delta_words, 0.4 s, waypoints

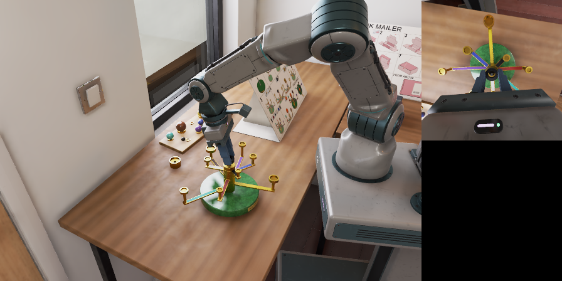R 31 605 767, 25 97 -7, -27 0 -96, 27. Base. Camera 758, -2 58 81, 100 3 0

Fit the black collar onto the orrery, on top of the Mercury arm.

R down 13 tipaway 0 close 27 B500500500
